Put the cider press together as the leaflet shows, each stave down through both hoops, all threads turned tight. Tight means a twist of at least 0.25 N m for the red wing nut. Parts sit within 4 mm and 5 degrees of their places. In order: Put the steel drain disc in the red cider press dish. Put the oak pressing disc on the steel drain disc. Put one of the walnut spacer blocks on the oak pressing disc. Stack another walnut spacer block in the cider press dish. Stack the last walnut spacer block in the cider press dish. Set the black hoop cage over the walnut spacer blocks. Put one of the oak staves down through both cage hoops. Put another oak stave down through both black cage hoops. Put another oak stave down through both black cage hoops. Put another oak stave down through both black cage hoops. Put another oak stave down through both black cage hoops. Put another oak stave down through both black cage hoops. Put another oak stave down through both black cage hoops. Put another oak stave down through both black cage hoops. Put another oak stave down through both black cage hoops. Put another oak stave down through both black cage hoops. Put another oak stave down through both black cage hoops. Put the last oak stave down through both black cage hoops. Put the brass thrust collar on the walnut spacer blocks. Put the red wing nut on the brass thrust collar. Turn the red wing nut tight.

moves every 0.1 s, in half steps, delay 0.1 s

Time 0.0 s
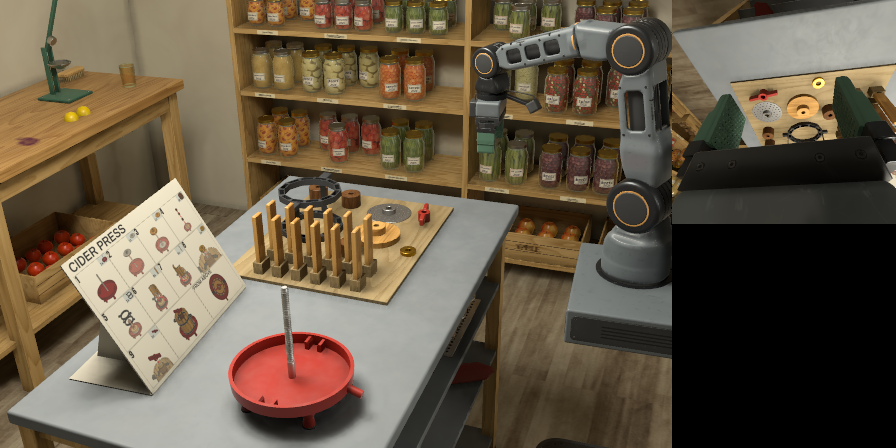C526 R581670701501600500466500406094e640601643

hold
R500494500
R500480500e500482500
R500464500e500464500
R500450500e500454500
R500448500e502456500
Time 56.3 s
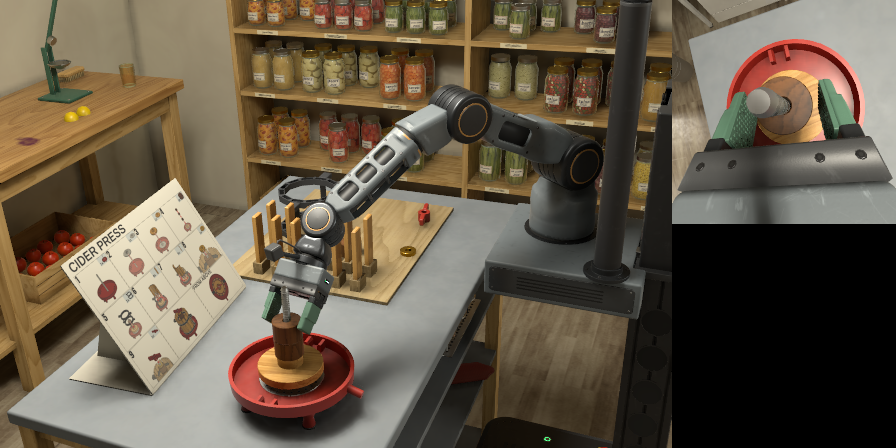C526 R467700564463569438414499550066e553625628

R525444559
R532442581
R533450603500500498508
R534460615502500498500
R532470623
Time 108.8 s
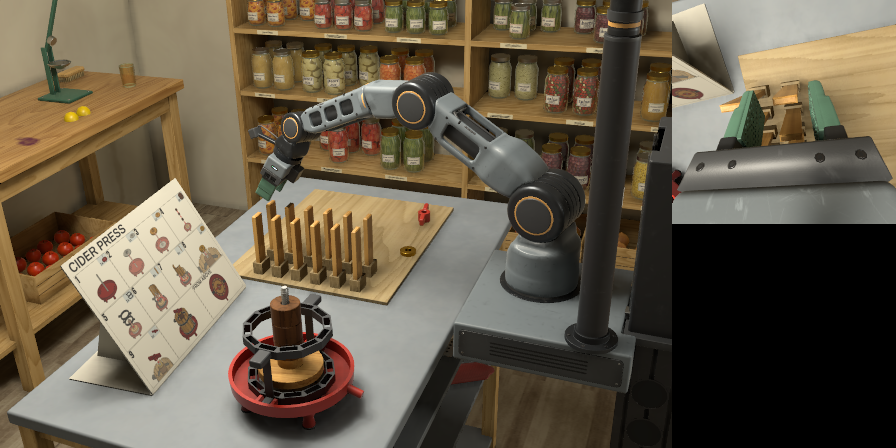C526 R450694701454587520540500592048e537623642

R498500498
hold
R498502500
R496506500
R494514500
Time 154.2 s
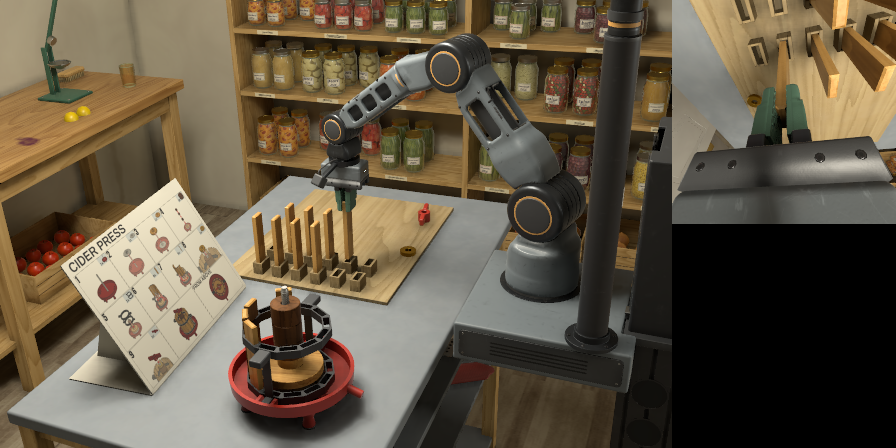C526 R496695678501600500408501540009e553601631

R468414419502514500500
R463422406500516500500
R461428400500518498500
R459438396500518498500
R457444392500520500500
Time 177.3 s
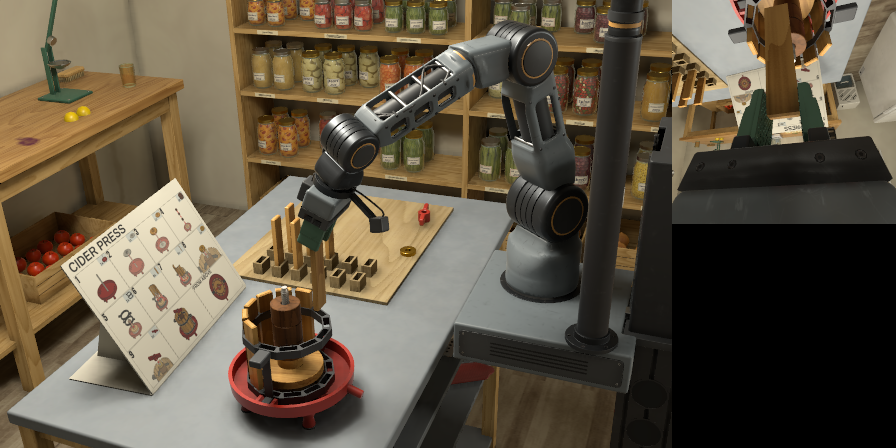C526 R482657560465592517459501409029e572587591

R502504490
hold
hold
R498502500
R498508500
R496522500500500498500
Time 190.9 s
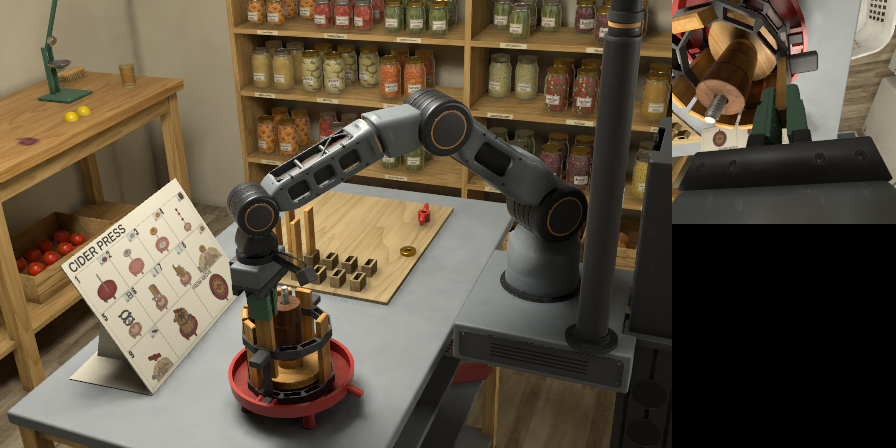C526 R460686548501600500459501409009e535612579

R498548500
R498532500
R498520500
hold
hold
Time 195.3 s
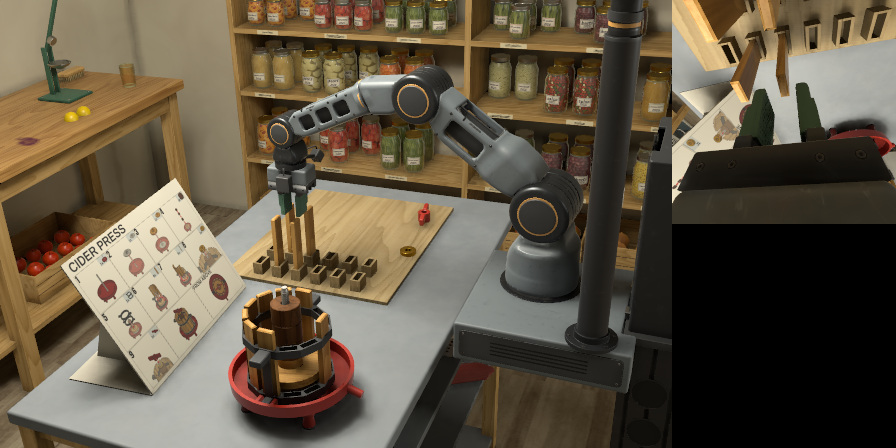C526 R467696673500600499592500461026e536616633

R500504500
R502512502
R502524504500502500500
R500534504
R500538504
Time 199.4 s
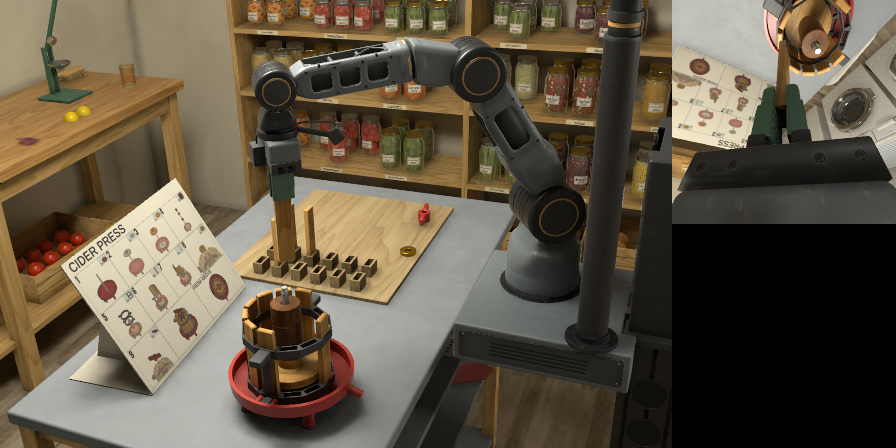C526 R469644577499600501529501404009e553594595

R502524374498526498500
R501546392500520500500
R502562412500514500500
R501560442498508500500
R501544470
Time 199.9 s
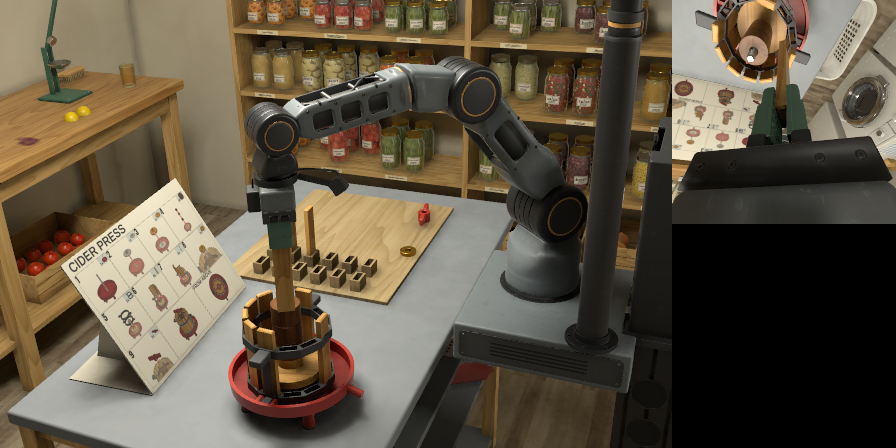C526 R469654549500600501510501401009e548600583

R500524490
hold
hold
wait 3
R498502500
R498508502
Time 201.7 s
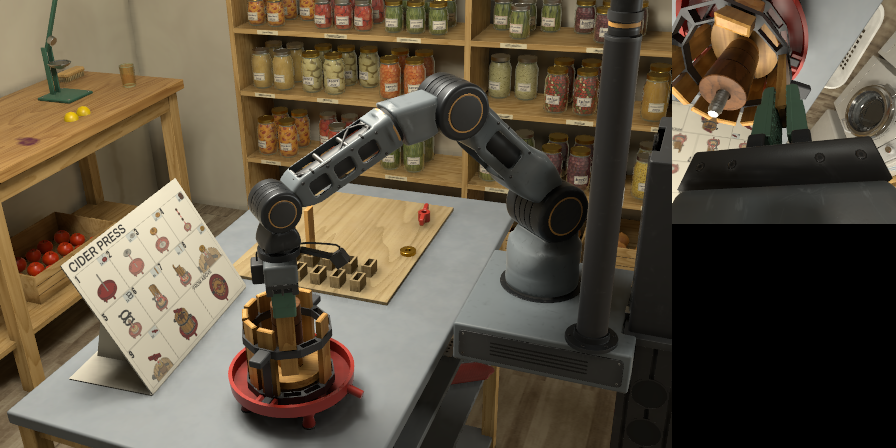C526 R469685547501600501510501400009e542605579

R500558502
R500546502
R500530500
R500518500
R500508500
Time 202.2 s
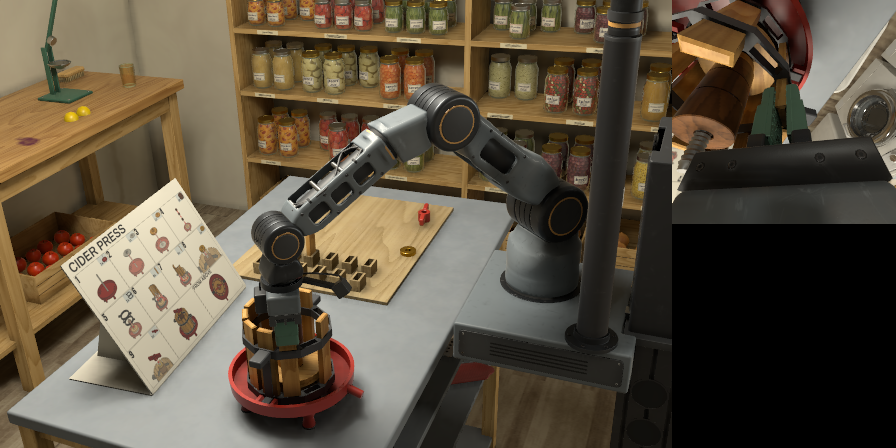C526 R469697547501600501510501400009e538609578

hold
hold
R500500500
hold
hold
hold
R500500500500500500509
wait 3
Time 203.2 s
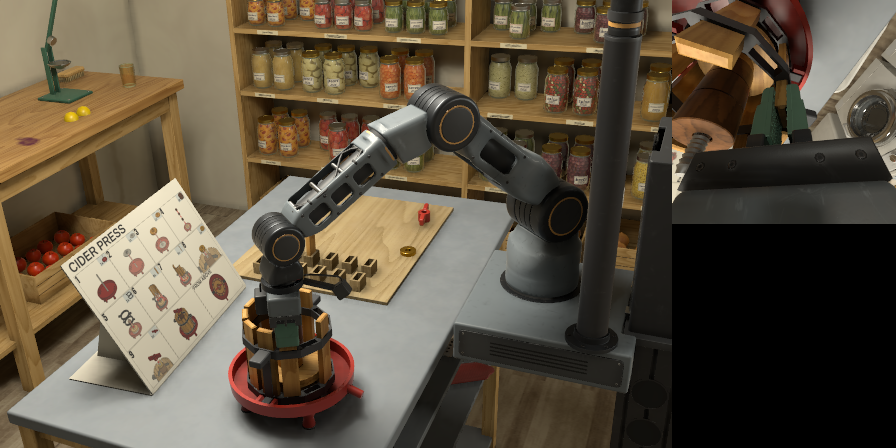C526 R469697547501600501510501400015e538609578

R500496500
R500488500
R500470504
R500442510
R499420526500496500500
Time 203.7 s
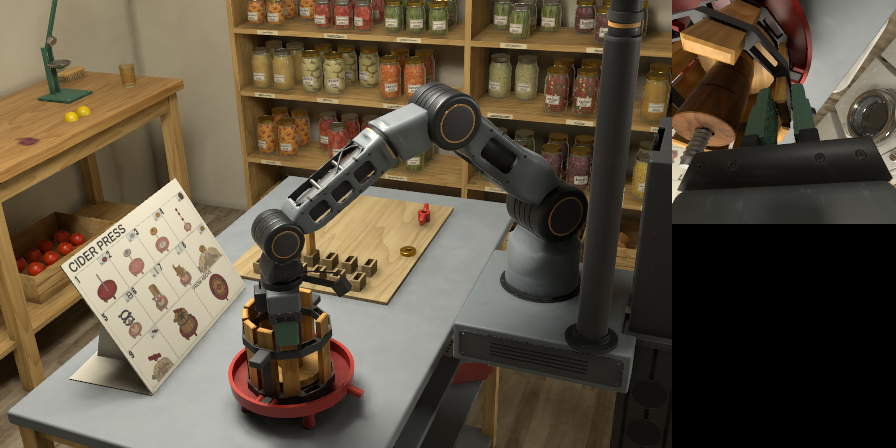C526 R469695547501600501510501400018e539608578

R501412552500492500500
R502416580500488500508
R503430606500482500500
R504446620500476500500
R502460628500474500500
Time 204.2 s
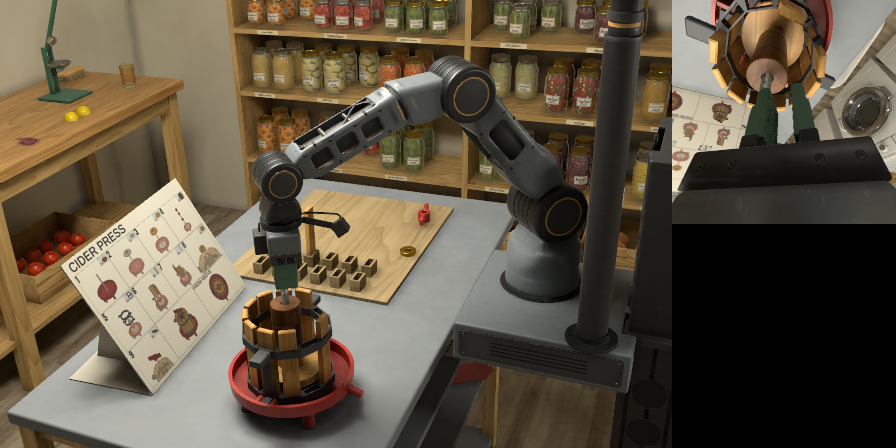C526 R469674562500600500518500402018e547599587

R502472630502472500500
R502482634502470500500
R505490636502470500500
R505494636500468500500
R502500634502468500500
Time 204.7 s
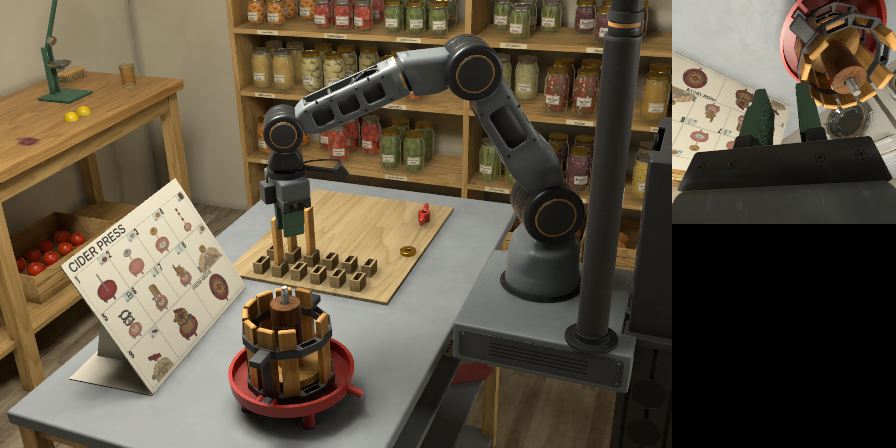C526 R470667596500600500543500410026e553594600

R502506634502466500500
R503512636502466500500
R503518636502466500500
R503522636502468500500
R502526632500468500500
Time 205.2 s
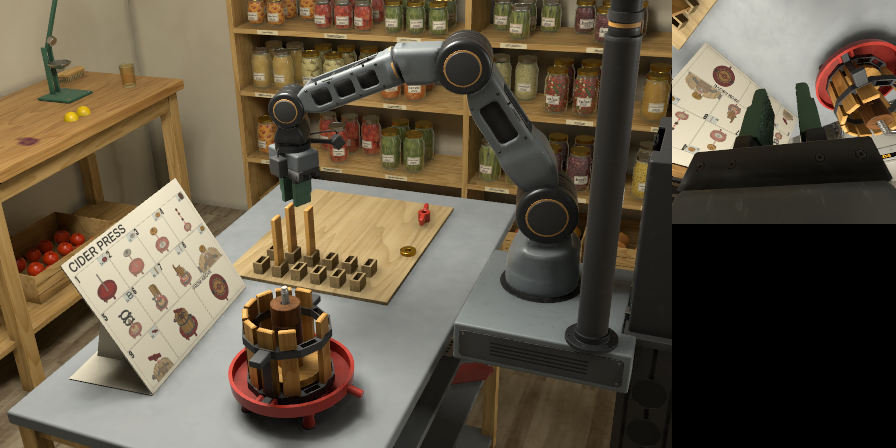C526 R472669631500600500568500426026e551596611

R502532632500470500500
R502538632502470500500
R502544628502472500500
R502554626502474500500
R502564620502478500500
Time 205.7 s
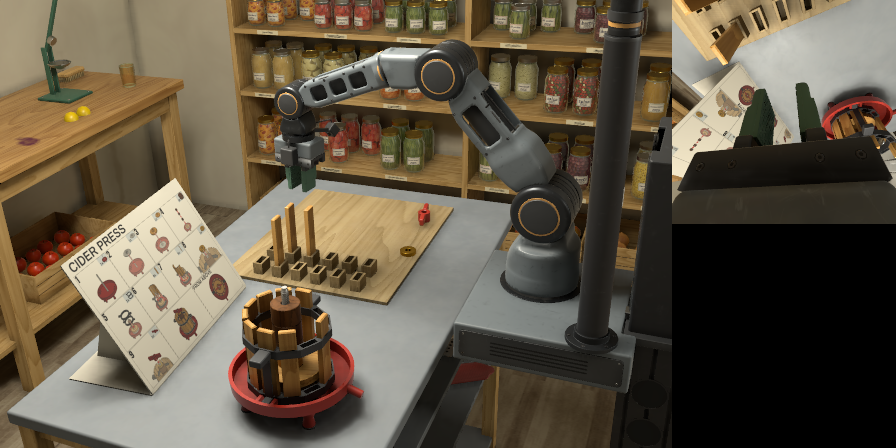C526 R473677665500600499585500447026e545604626

R501572604502482500500
R502572584502486500500
R501560554
R499542528500496502500
R498520510
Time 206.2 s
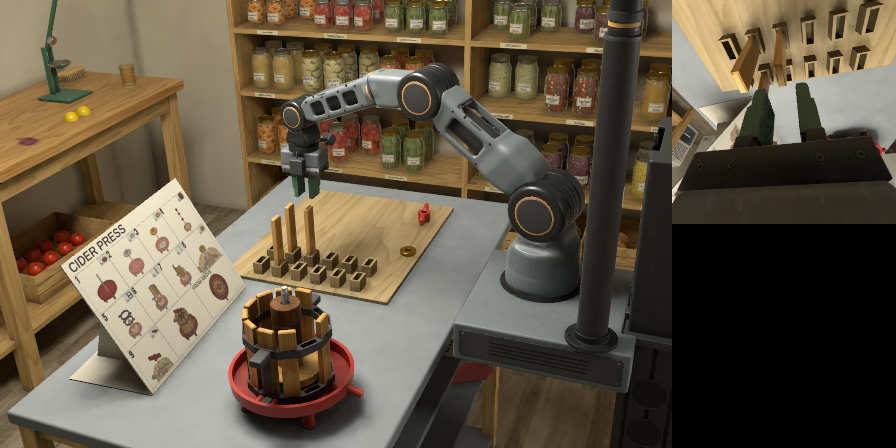C526 R474693689501600500592499460026e539618640

hold
hold
R500506498
R500512498502502500500
R500524498
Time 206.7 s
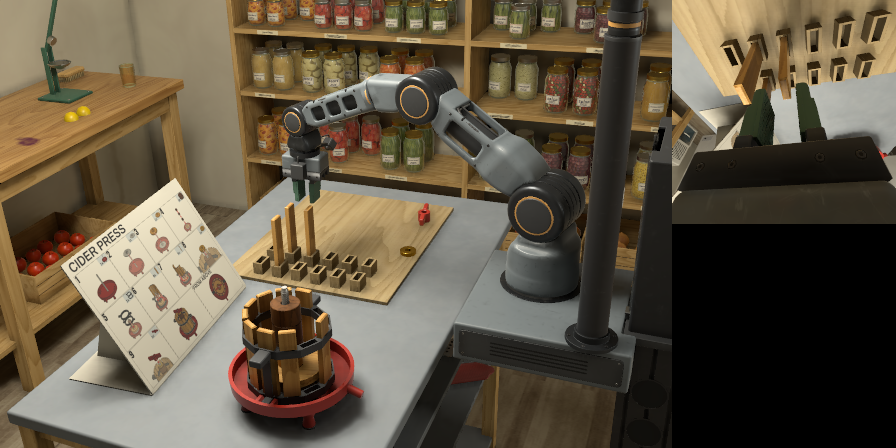C526 R474696690500600500592500461026e538620641

R500534498
R500540498
R500538500
R500528500
R500516500500500500494
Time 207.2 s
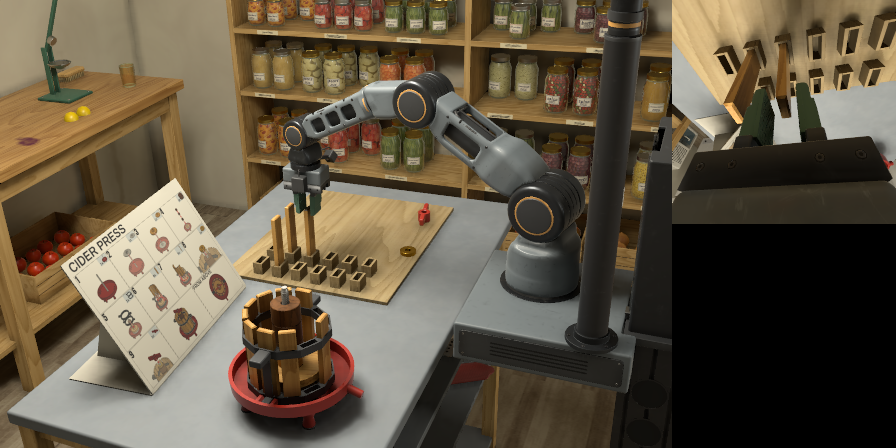C526 R474704690500600500592500460026e537622642

R500506500
hold
hold
hold
R500500500500500500494
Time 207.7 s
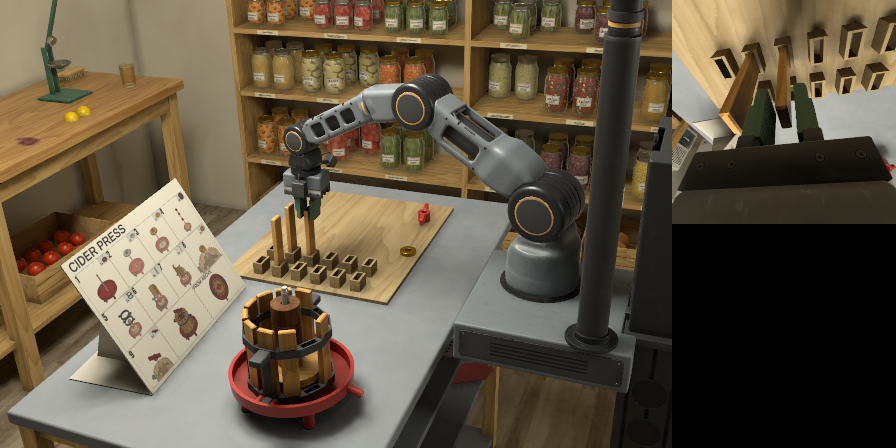C526 R474707690500600500592500460020e536623642

hold
R500500500500500500495
hold
R500500500500500500497
hold
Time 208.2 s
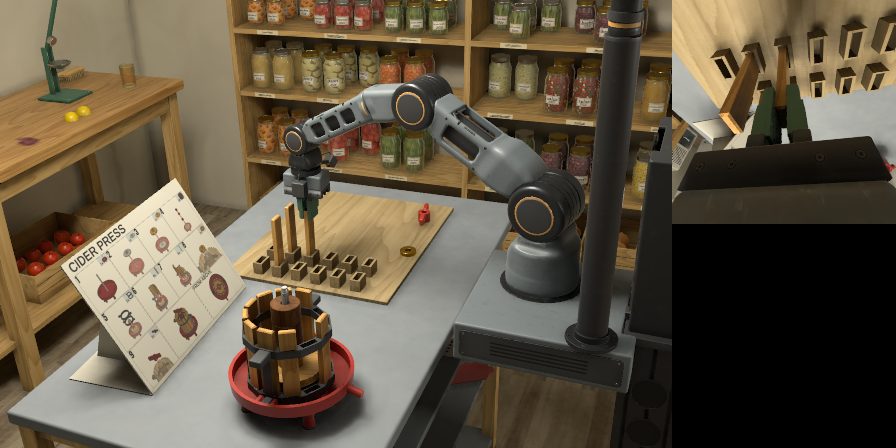C526 R474707690500600500592500460010e536623642

hold
R500498500
R502490500500500500497
R502478500
R500458496
R500436490
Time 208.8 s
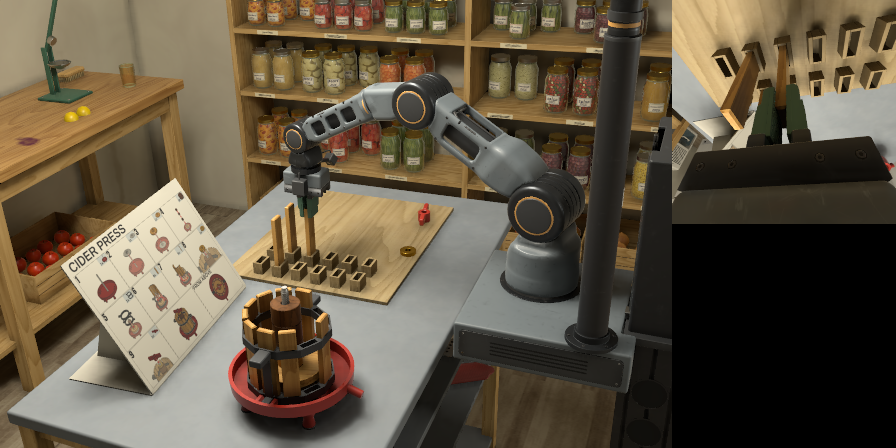C526 R474705690500600500592500460009e537622642

R501418470500502500500
R501408448500504500500
R502406422500506500500
R503412404500510498500
R505418390500512498500
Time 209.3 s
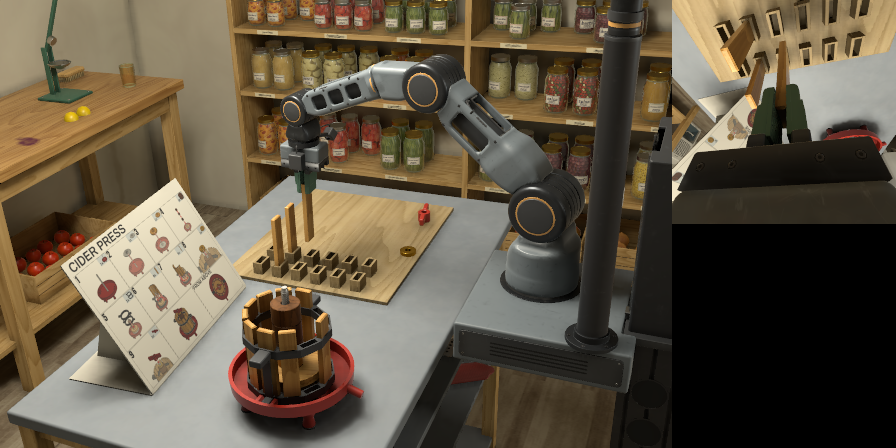C526 R474684680500600501591501458009e542610634

R506426384498514500500
R506432378498516500500
R506438376498516500500
R504444372500516498500
R504446372500516498500
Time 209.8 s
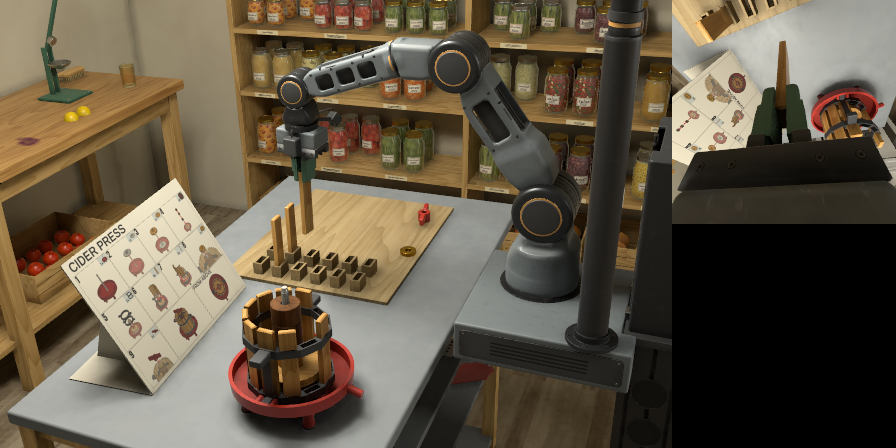C526 R475665650500600501585501447009e552596617

R504450370498518500500
R504456370498518500500
R506462368498518500500
R504466366498518500500
R503470362498518500500
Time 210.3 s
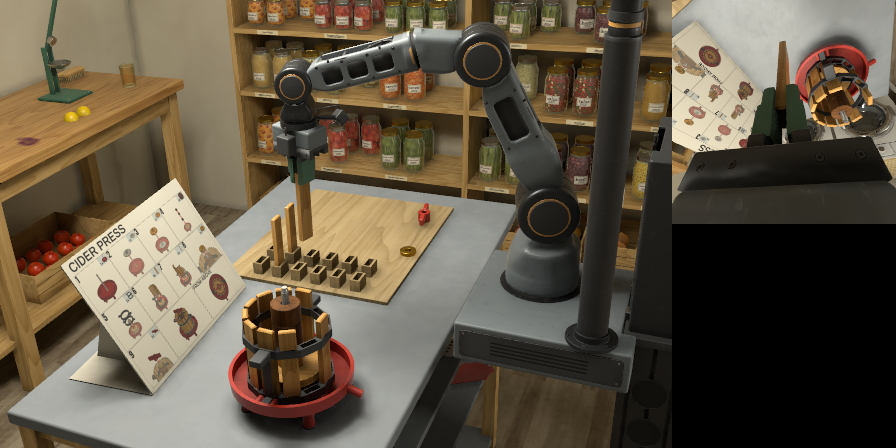C526 R476653617500600501575501434009e559591605

R503476362500516498500
R503486364500516498500
R503492362498516500500
R503504364498514500500
R504514368498512500500
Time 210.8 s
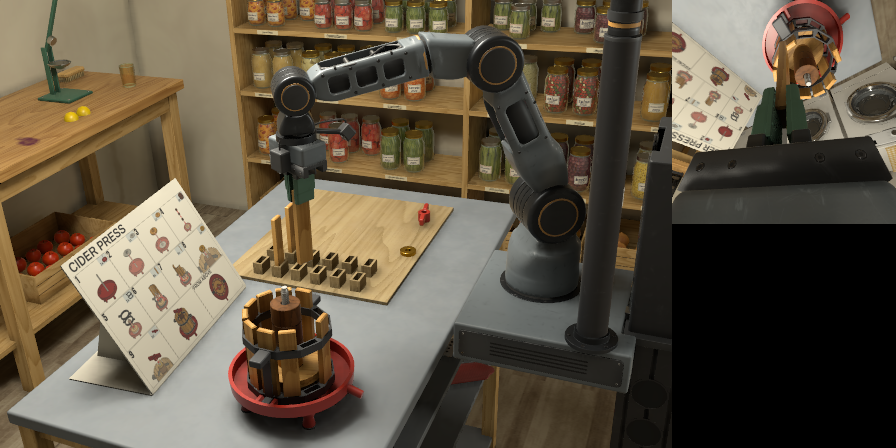C526 R476647581500600501565501424009e560591596

R502534378498510500500
R503548392498508500500
R500550426
R500540458
R499524484
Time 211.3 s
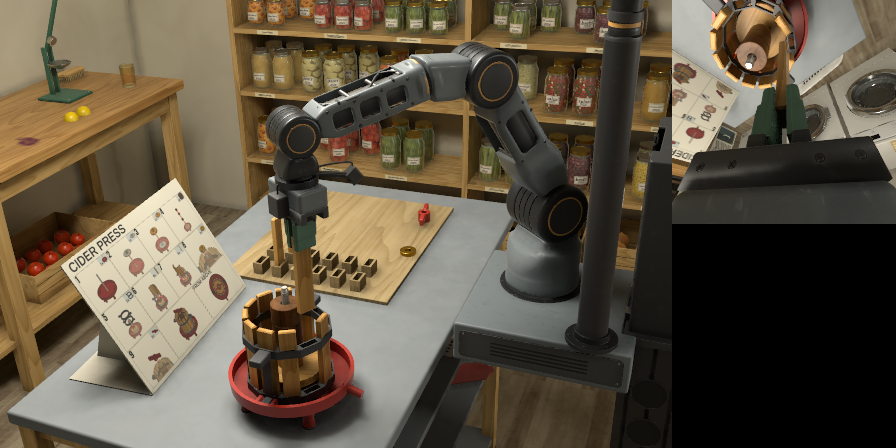C526 R477656552500600501558501419009e555595586

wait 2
R500500500
hold
R500502500
R500508500
R502522500
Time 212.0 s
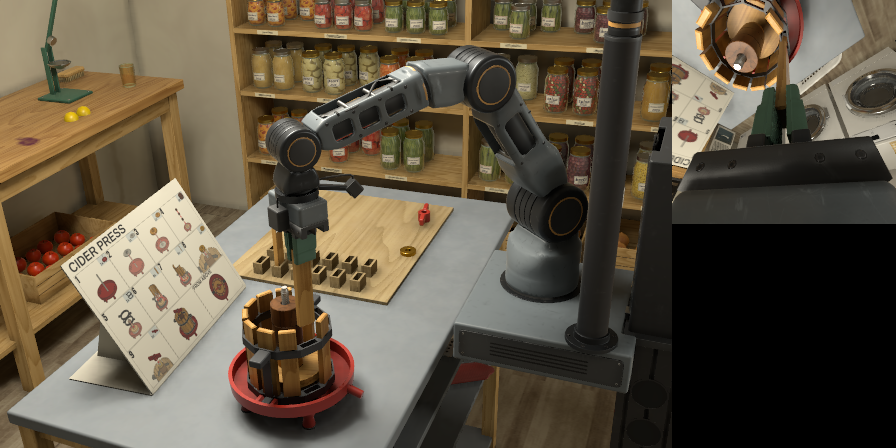C526 R477659550500600500558500419009e554596585

R502538498
R502548498
R500554500500502502500
R500558502
R500562502500500500500
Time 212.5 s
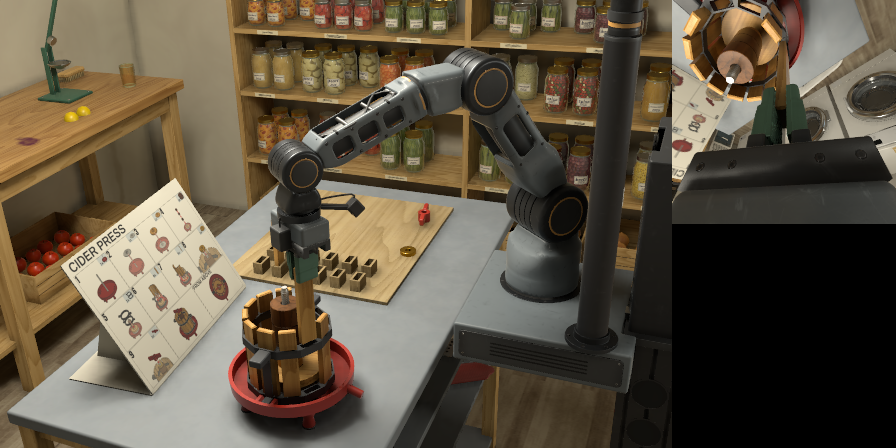C526 R477669550500600500558500418009e552597584

R498568500
R498572500
R500572500
R500570500
R500560500
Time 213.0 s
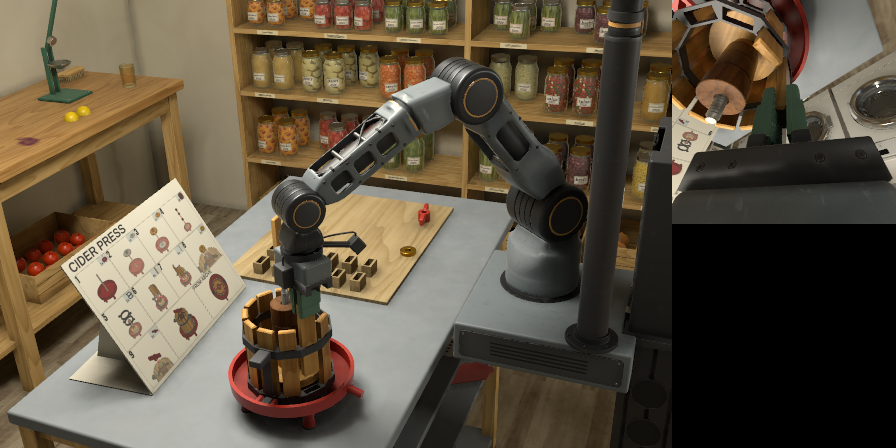C526 R477687550500600501558500419009e548600582

R500546500
R500530500
R498518500
R498508500
hold
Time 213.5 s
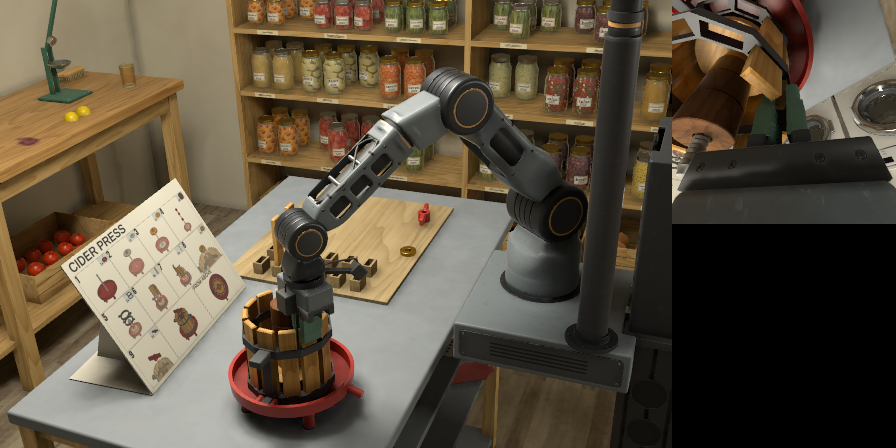C526 R478697550500600501558500419009e544603580

hold
R498500500
hold
hold
hold
R500500500
hold
hold
hold
R500500500500500500509
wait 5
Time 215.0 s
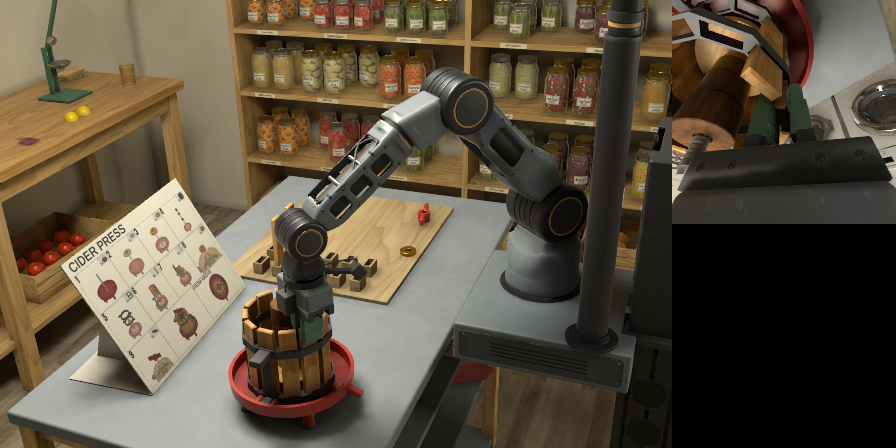C526 R478697550500600500558500419018e544603580

R500498500
R500490500
R498476502
R498448508
R495426520500498500500
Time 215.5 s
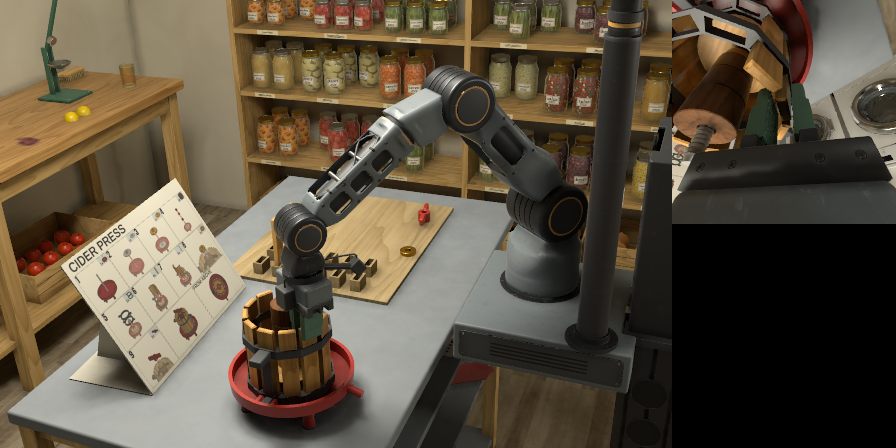C526 R477694550500600500558500419018e545603580

R490414547500494500500
R486414575502492500508
R481428599500490500500
R478446615500486500500
R476462627500484500500
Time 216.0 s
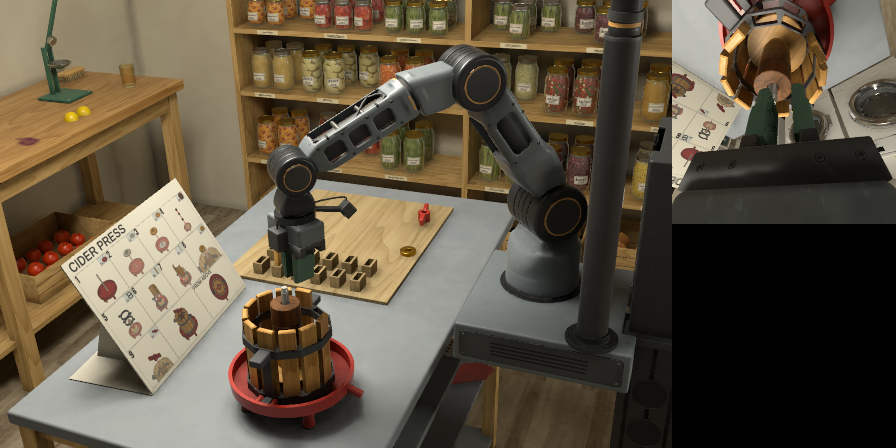C526 R474674567500600500563500423018e551596589

R476474627502484500500
R474482631502484500500
R474490631502482500500
R474500635500482500500
R476506631500482500500
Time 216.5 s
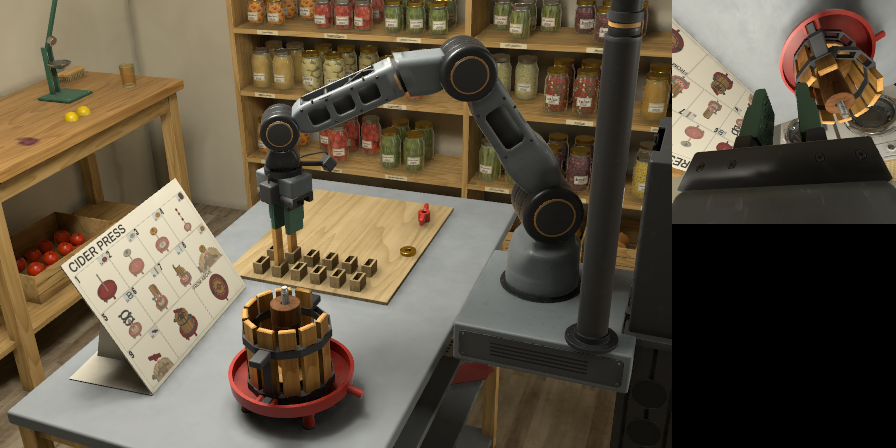C526 R468668601500600500574500433026e551595600

R476512633502482500500
R476518633502482500500
R478524631502482500500
R478530629502482500500
R476536629500484502500
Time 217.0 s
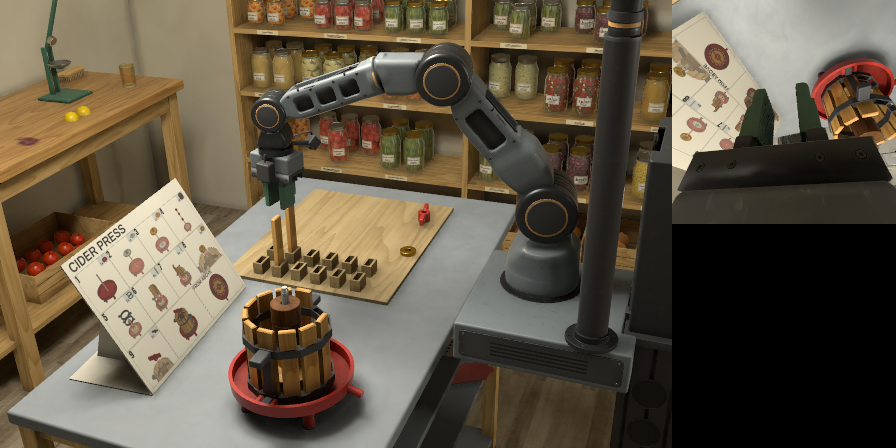C526 R462672635500600500584500446026e543601613

R476544627500484502500
R478552625502486500500
R482558617502486500500
R481568607502490500500
R484572589500494502500
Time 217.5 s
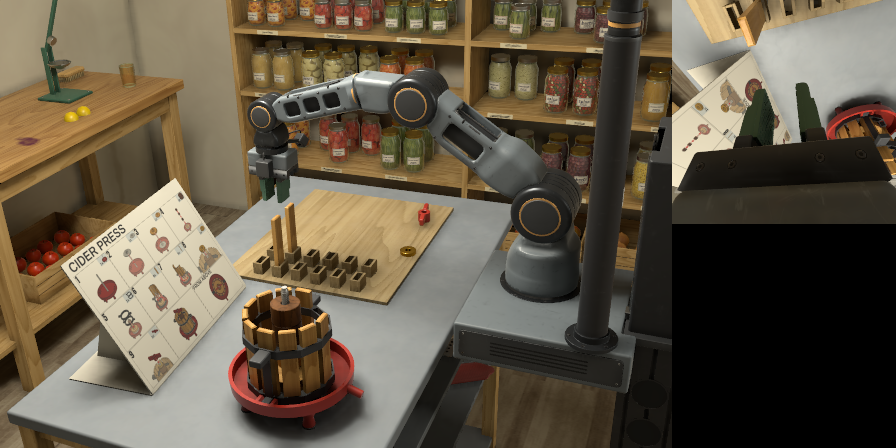C526 R458684668500600500591500458026e533617629

R489562559500496502500
R494542534
R497520514
R496508504502500500500
R498502498
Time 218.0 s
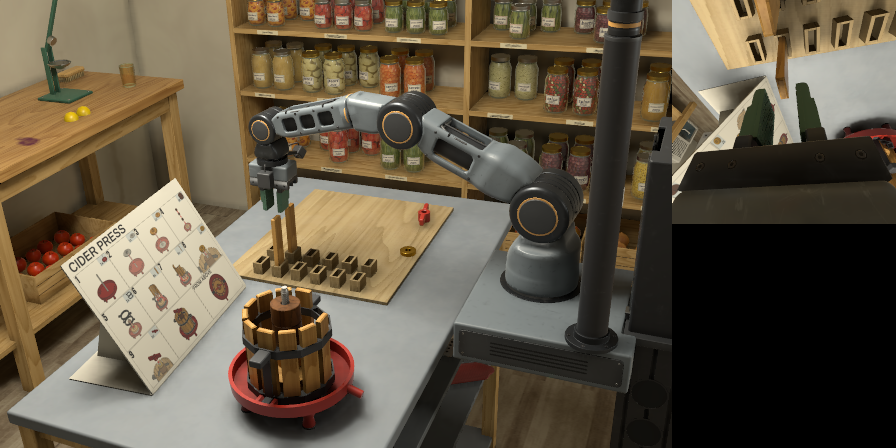C526 R456696679500600500592500460026e528630637

hold
hold
R500506500
R498512500
R498524500
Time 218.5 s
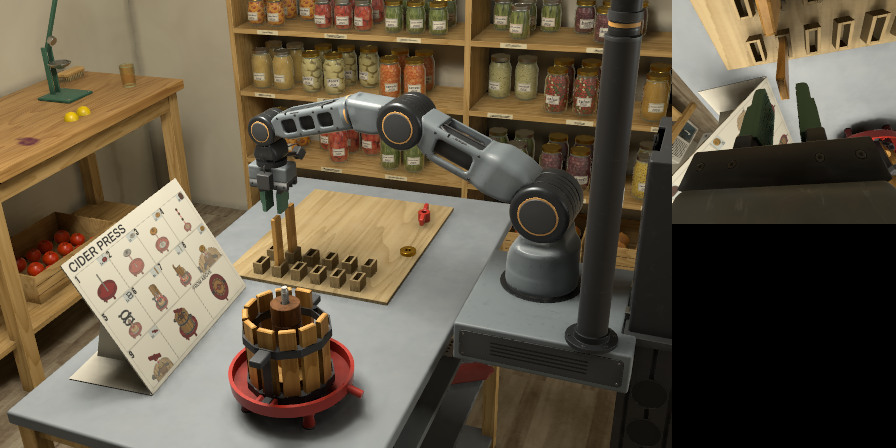C526 R456697679500600500592500460026e528631637

R498534500
R498540500
R500538500
R500526500
R500514500500500500494
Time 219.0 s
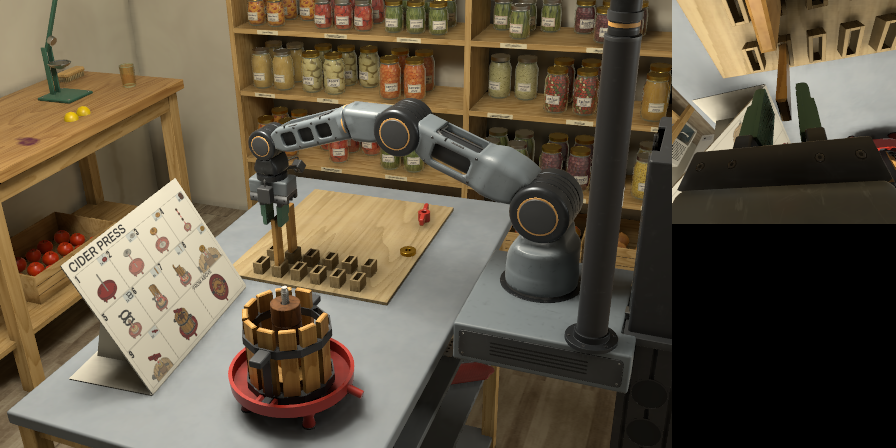C526 R455705679500600500592500460026e527634638

R500506500
hold
hold
R500500500500500500494
hold
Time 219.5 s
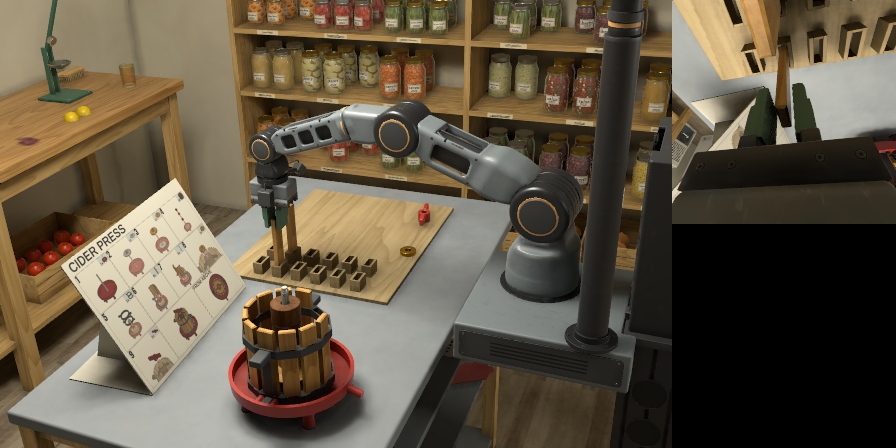C526 R455706679500600500592500460016e527635638

R500500500500500500495
hold
R500500500500500500497
hold
R500498500
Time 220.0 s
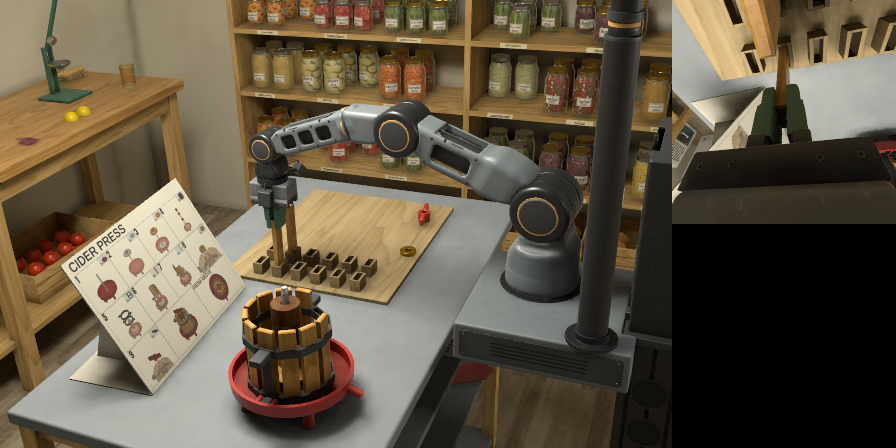C526 R455707679500600500592500460010e527635638

R500490500
R500478500
R502458498
R504438492
R509418474500496500500
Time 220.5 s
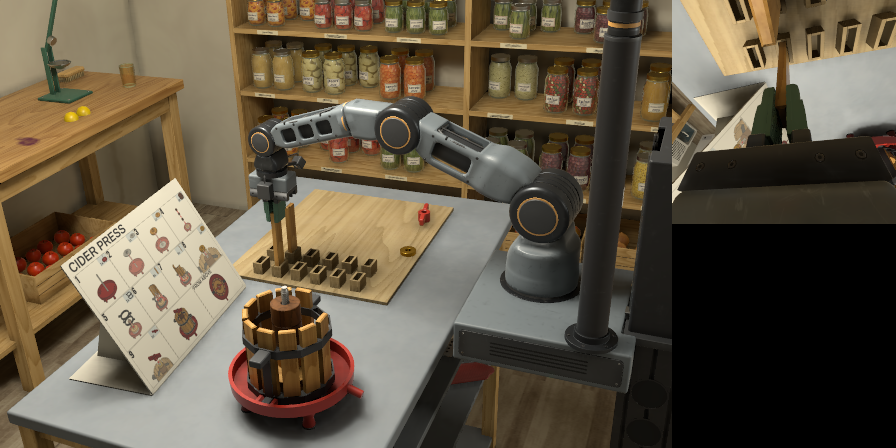C526 R455700679500600500592500460009e527633637

R516410451500494500500
R525406427500490500500
R530412408500488500500
R533420394500486500500
R535428386500484498500
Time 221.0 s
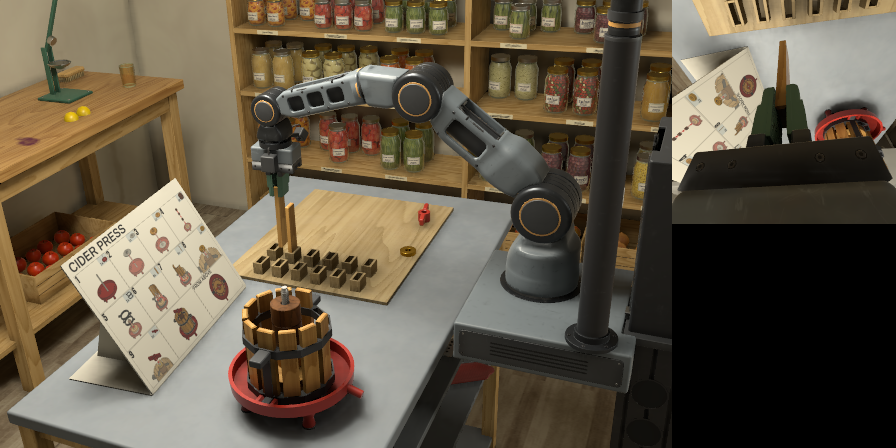C526 R460678662499600500595501467009e535614628

R536436382500482498500
R534444380500480498500
R534452378500480500500
R536458374500480500500
R536466372498482500500
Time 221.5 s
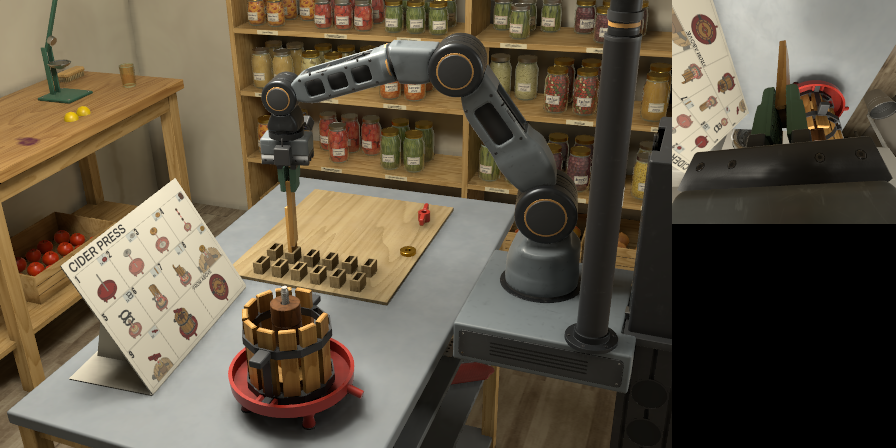C526 R469663631499600501599501484009e549597612

R534472370498482498500
R534478368498482498500
R534484366498482498500
R534490366498482500500
R532496366498484500500
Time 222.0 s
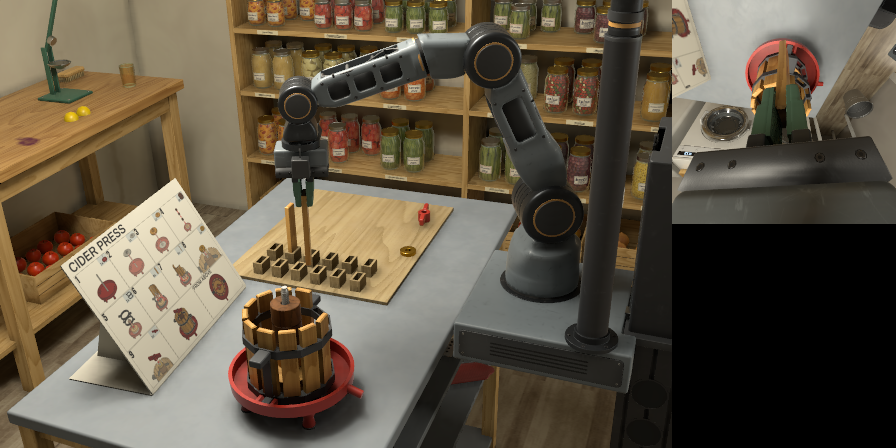C526 R478656597500600501600500499009e561590601

R530502370498486500500
R528508381498490498500
R522510407500494498500
R513510439500496500500
R505506472
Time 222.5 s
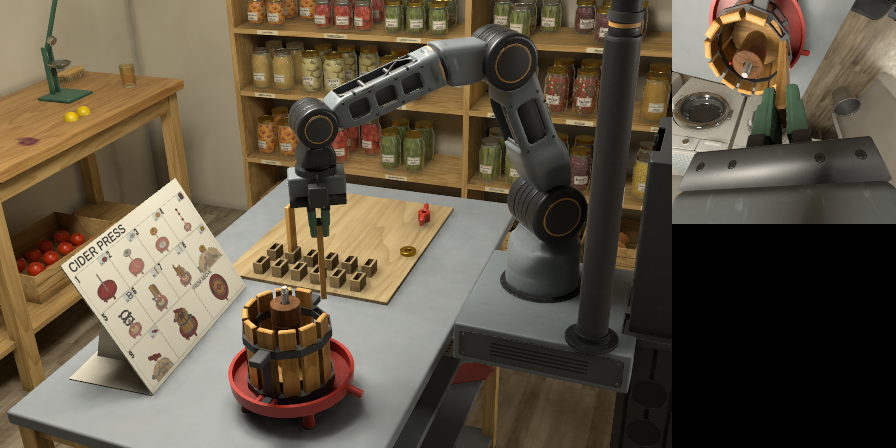C526 R484657569500600501600500509009e564589594

R502504492
hold
R500500500
hold
R500502500
R500508498498500498500
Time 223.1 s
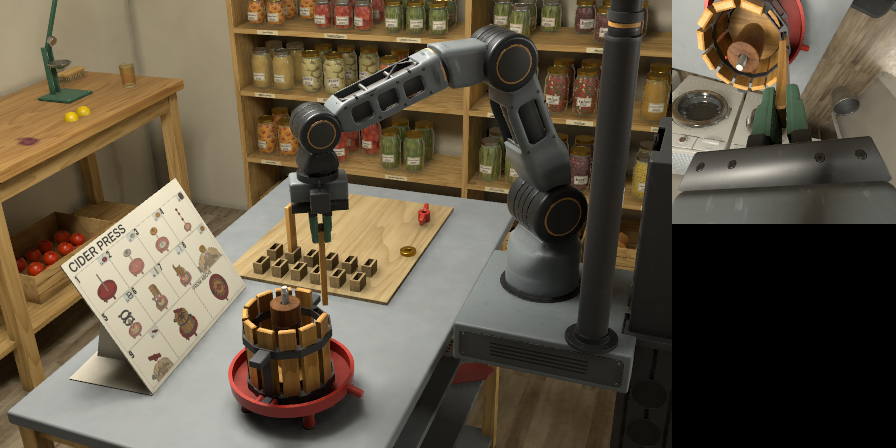C526 R485658566500600500600500510009e564589593

R500524498
R500538498
R500550500
R500556500
R500560500
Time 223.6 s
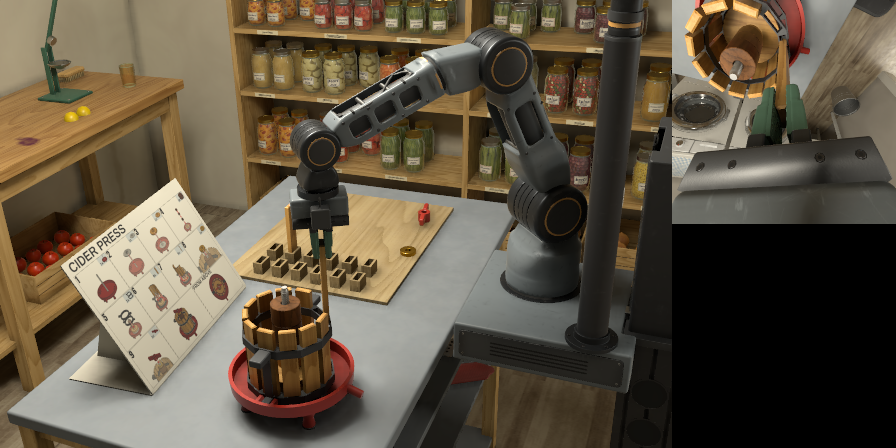C526 R485667566500600499600500510009e562590592

R500562500
R500570500
R500574500
R500574500
R500568498
